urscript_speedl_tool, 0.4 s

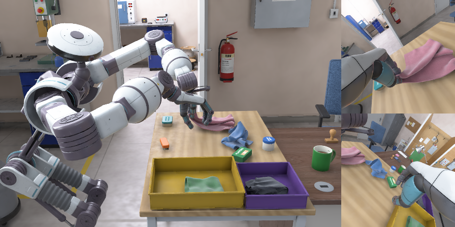R 96 562 1304, 20 98 5, 95 -21 23, 42, tips 21 27 153, 30 89 155, 6 89 154. L 96 667 1660, 1 100 3, -6 3 -100, 0, tips 20 -47 154, 31 -63 155, 6 -64 155. Base. Camera 757, -1 37 93, 100 3 0

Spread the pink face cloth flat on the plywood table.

speedl(in_tool([0.000, 0.000, 0.000, 0.00, 0.00, 0.00]), a=5) # right
rq_move(166) # right
set_thumb([0.000, 0.000, 0.000]) # right
set_index([0.000, 0.000, 0.000]) # right
set_middle([0.000, 0.000, 0.000]) # right
speedl(in_tool([-0.016, 0.009, 0.016, -0.03, -0.01, -0.05]), a=5) # left
rq_move(255) # left
set_thumb([0.000, 0.000, 0.000]) # left
set_index([0.000, 0.000, 0.000]) # left
set_middle([0.000, 0.000, 0.000]) # left
set_base([0.000, 0.000, 0.000])
